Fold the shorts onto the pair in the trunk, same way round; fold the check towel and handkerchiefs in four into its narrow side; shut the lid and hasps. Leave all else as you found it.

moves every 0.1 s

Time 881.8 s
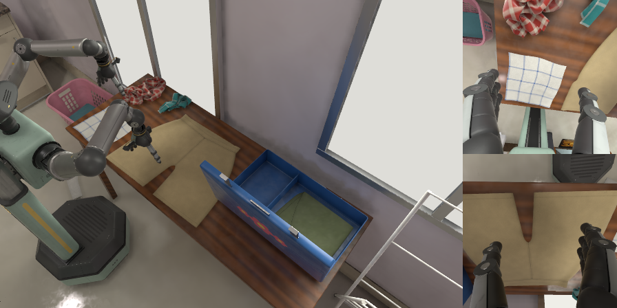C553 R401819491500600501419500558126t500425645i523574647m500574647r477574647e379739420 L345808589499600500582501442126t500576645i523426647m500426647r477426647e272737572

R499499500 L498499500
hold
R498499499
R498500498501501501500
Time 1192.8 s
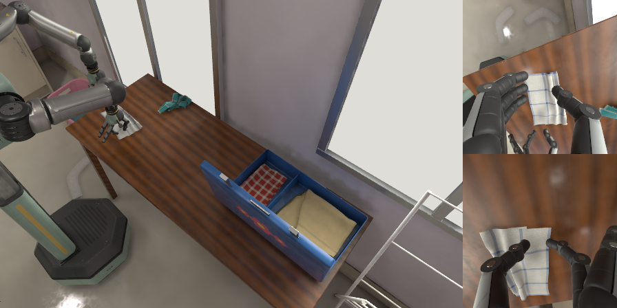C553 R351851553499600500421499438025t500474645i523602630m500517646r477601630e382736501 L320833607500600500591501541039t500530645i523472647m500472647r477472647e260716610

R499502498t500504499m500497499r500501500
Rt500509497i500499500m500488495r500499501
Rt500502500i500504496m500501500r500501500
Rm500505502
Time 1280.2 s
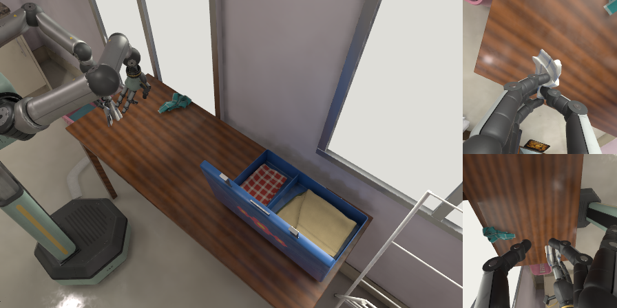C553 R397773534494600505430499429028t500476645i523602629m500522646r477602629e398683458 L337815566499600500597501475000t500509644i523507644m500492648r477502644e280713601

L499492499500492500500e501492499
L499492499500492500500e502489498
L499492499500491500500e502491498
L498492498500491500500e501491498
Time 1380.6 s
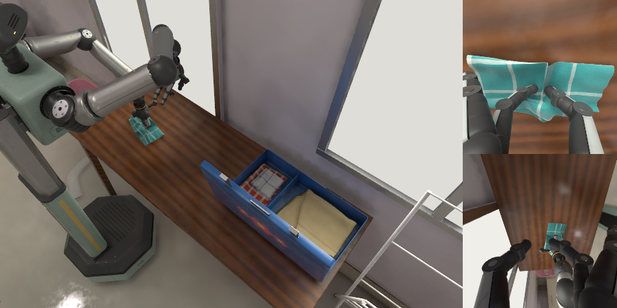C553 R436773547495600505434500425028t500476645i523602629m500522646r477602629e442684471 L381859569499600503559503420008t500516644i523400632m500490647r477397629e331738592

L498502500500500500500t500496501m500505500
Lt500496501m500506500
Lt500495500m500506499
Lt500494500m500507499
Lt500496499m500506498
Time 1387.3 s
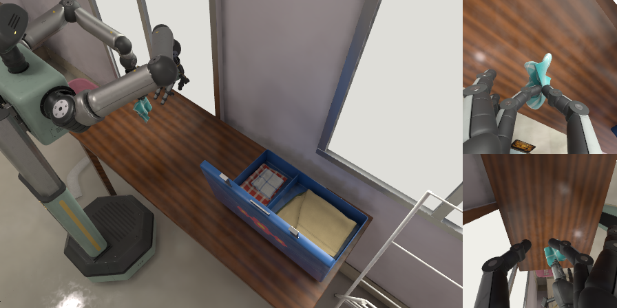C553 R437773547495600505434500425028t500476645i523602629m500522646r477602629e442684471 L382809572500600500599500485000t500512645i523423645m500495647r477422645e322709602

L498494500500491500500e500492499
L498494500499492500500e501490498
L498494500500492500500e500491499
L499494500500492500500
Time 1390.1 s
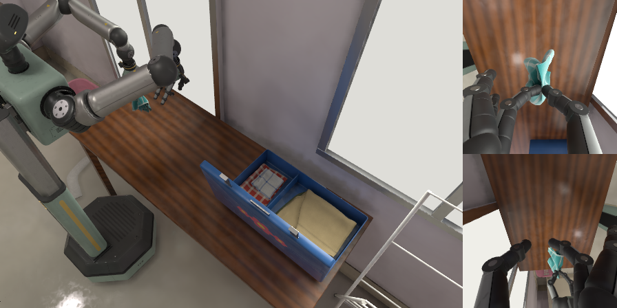C553 R437773547495600505434500425028t500476645i523602629m500522646r477602629e442684471 L381799573500600500572500569000t500512645i523423645m500495647r477422645e320699602

L497498500500492500500
L498499500500492500500e500498500
L498499500500492499500e500495499
L498499500500492500500e501494498
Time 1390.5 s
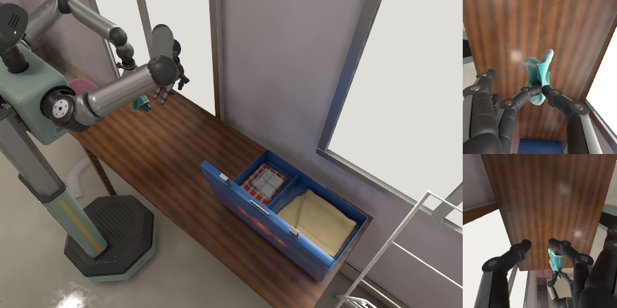C553 R437773547495600505434500425028t500476645i523602629m500522646r477602629e442684471 L381799573500600500563500578000t500512645i523423645m500495647r477422645e319698602

L498499500500493500500
L498498500500495500500e500497499
L498499501500496500500e499497500
L498499500500496500500
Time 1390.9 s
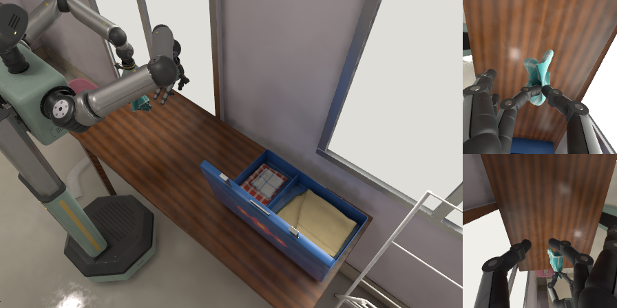C553 R437773547495600505434500425028t500476645i523602629m500522646r477602629e442684471 L380799574500600500556500583000t500512645i523423645m500495647r477422645e319697602

hold
hold
hold
hold
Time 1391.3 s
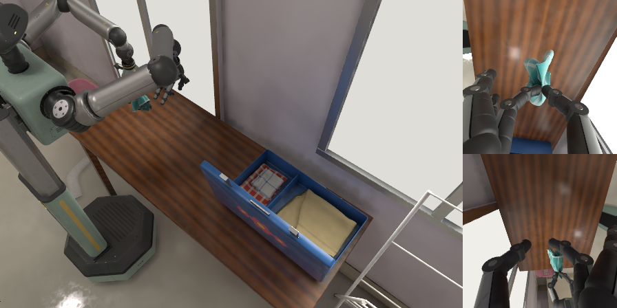C553 R437773547495600505434500425028t500476645i523602629m500522646r477602629e442684471 L380799573499600500554500584000t500512645i523423645m500495647r477422645e319697602

hold
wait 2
B500497500
B501492499
B502486498
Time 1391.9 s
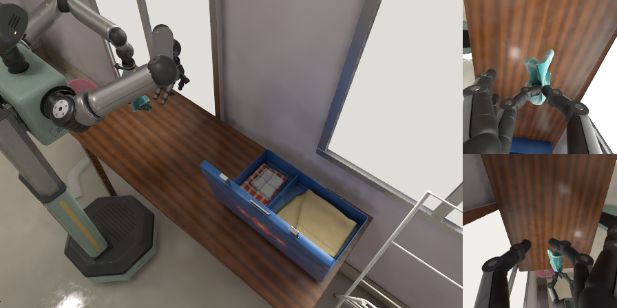C553 R437773546495600505434500425028t500476645i523602629m500522646r477602629e443684470 L381799573500600500554500584000t500512645i523423645m500495647r477422645e321697601

L501500499500499500500 B503480497
R502500497500500500500 L502500498 B504475496
B505469495
B506463494
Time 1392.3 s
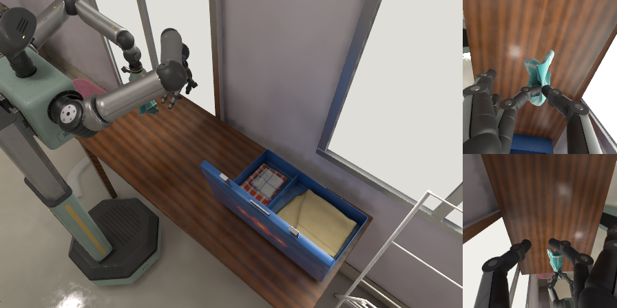C553 R448773539495600504433500426028t500476645i523602629m500522646r477602629e452684463 L392799566500600500555500584000t500512645i523423645m500495647r477422645e331697595

B506458494
B507455493
B507449492
B508445492
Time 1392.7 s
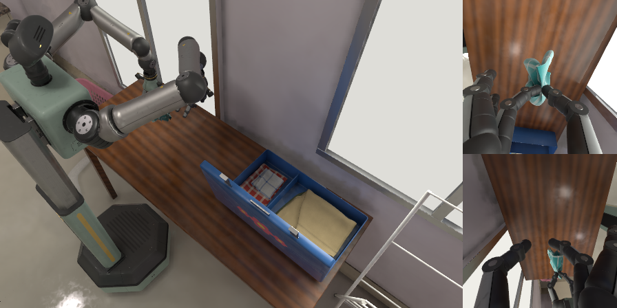C553 R463773527495600505431500427028t500476645i523602629m500522646r477602629e469684449 L408799555500600500556500583000t500512645i523423645m500495647r477422645e351697584

B508443492
B509441491
B509438490
R498499500 B510435490
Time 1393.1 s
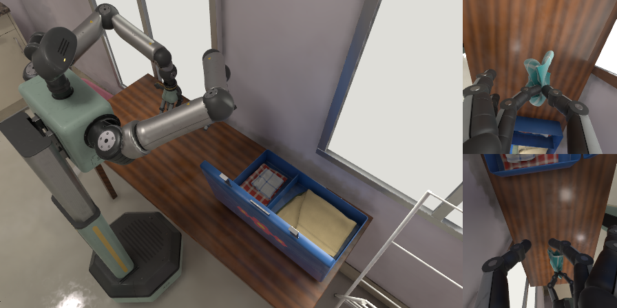C553 R490773506495600505429500430028t500476645i523602629m500522646r477602629e491684430 L436799536500600500559500581000t500512645i523423645m500495647r477422645e377697568

B510434490
B510433489
B509432489
B509433490
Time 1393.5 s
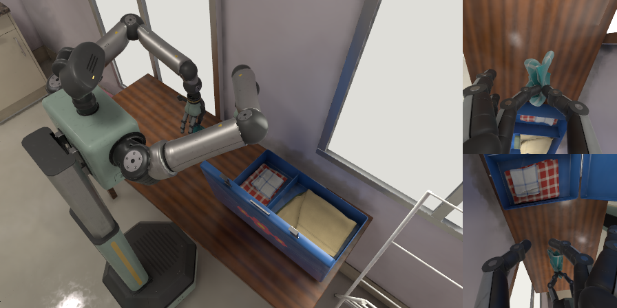C553 R516773484495600505427500432028t500476645i523602629m500522646r477602629e515684408 L463799516500600500561500579000t500512645i523423645m500495647r477422645e405697550

B510434490
B510435490
B509438491
B508439491
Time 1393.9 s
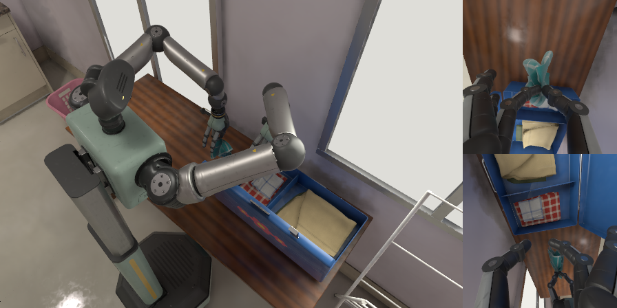C553 R538773464495600505425500434028t500476645i523602629m500522646r477602629e537684386 L485799498499600500563500577000t500512645i523423645m500495647r477422645e431697531

B508443491
B508446492
B508449492
B507454493
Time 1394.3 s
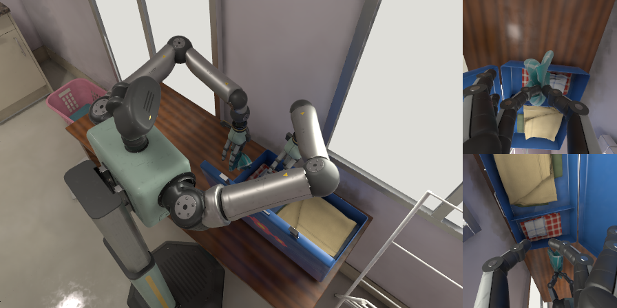C553 R559773444496600505423500436028t500476645i523602629m500522646r477602629e555684367 L507799479500600500565500576000t500512645i523423645m500495647r477422645e453697515

B506459494
B505463494
B505469495
B504474496
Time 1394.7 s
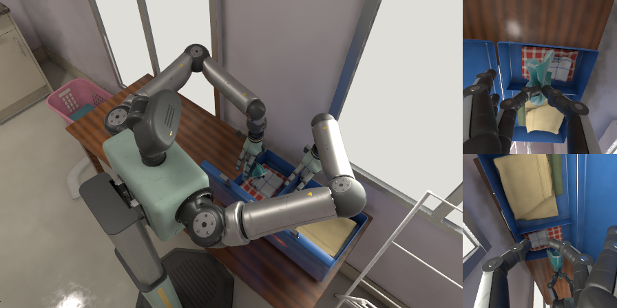C553 R574773429496600505422500437028t500476645i523602629m500522646r477602629e567684354 L524799465499600500567500574000t500512645i523423645m500495647r477422645e468697503

B503480497
B502486498
B502492499
hold
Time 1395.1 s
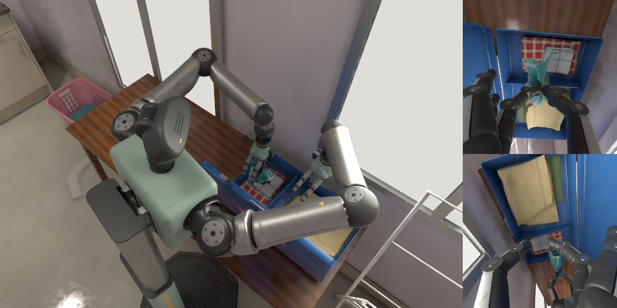C553 R580773423496600506422500438028t500476645i523602629m500522646r477602629e572684349 L529799460499600500567500574000t500512645i523423645m500495647r477422645e474697499

hold
hold
hold
hold
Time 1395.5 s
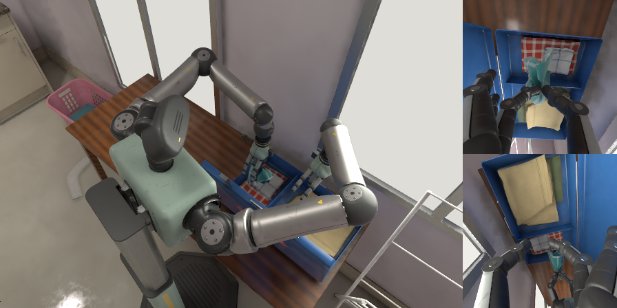C553 R579773424496600505422500438028t500476645i523602629m500522646r477602629e572684348 L529799460500600500567500574000t500512645i523423645m500495647r477422645e474697499

hold
L499499500
hold
hold
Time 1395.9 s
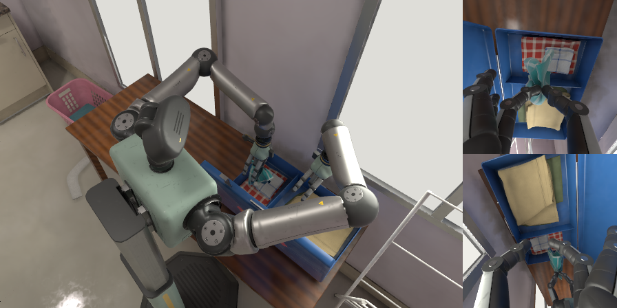C553 R580773423496600505422500438028t500476645i523602629m500522646r477602629e572684348 L529799460500600500567500574000t500512645i523423645m500495647r477422645e474697498

hold
hold
hold
hold
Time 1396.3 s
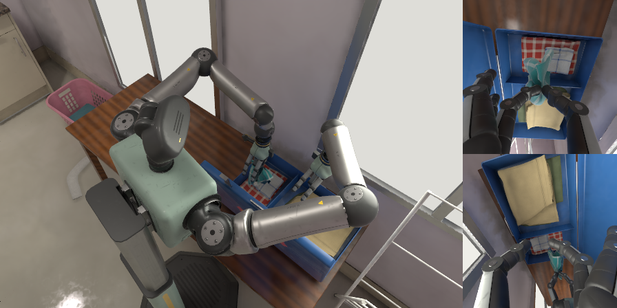C553 R580773424496600505422500438028t500476645i523602629m500522646r477602629e572684348 L529799460500600500567500574000t500512645i523423645m500495647r477422645e474697498

L498502499
L497505498
L495509497
L495512496
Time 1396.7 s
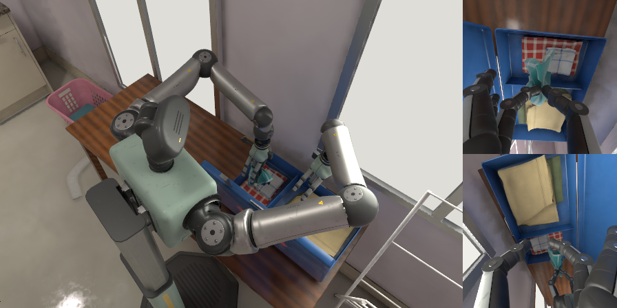C553 R580773424496600505422500438028t500476645i523602629m500522646r477602629e572684348 L528802459499600500567500574000t500512645i523423645m500495647r477422645e474699499

L494515495
L494517495
L493518495
L493519495
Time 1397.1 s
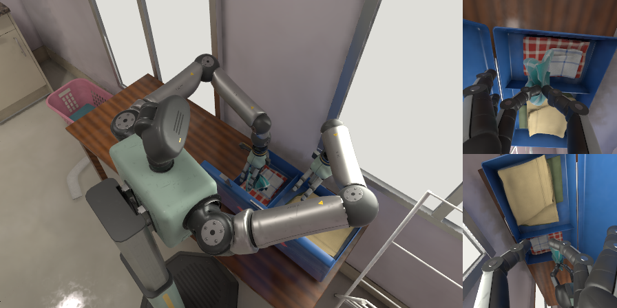C553 R580773424496600505422500438028t500476645i523602629m500522646r477602629e572684348 L526809457500600500567500574000t500512645i523423645m500495647r477422645e476704498

L493519494
L494518494
L494516495
L494513496500500499500
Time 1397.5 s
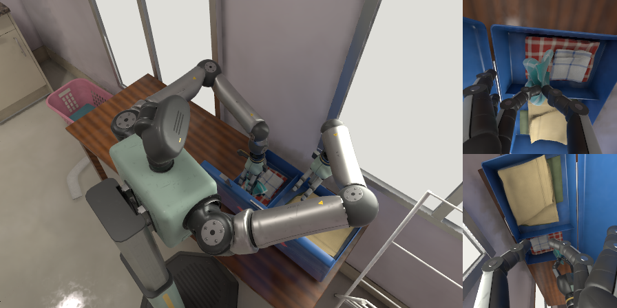C553 R580773424496600505422500438028t500476645i523602629m500522646r477602629e572684348 L524818454500600500567500574000t500512645i523423645m500495647r477422645e477709498

L495509497
L497506498
L498503499
hold
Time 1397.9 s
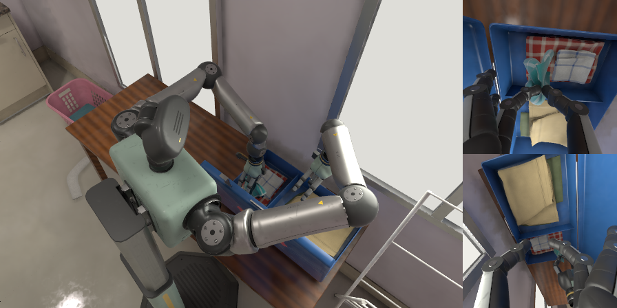C553 R580773424496600505422500438028t500476645i523602629m500522646r477602629e572684348 L523820454500600500567500574000t500512645i523423645m500495647r477422645e477712498

hold
hold
hold
Lt500496499m500501499
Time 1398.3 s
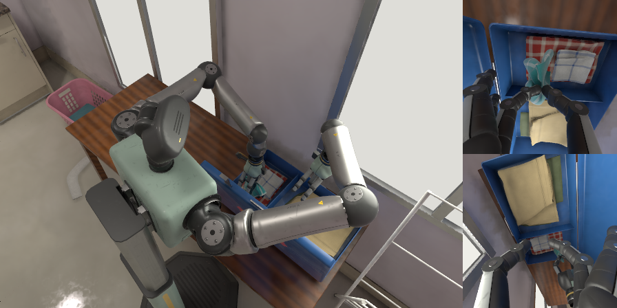C553 R580773424496600505422500438028t500476645i523602629m500522646r477602629e572684348 L523820454500600500568500574000t500512645i523423645m500495647r477422645e477711498

Li500503501r500503501
Li500508503r500508503
Li500508503r500508503
Li500508503m500503498r500508503
